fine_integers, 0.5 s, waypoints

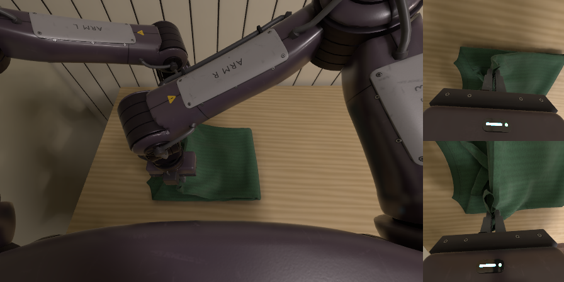R 303 90 111, 0 -4 -100, 0 -100 4, 6. L 504 89 111, 0 -4 -100, 0 -100 4, 5. Base. Head 0 58. Camera 125 1 602, 53 0 -85, 0 -100 0
30340,9012,11094,31002,44,42,632,50384,8861,11056,31039,-19,-34,470,0,0,0,-25,10119

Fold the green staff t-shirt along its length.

30463,12247,7714,30886,40,10,688,50412,12136,7707,30855,-35,-6,0,3,-6,3,-50,10109
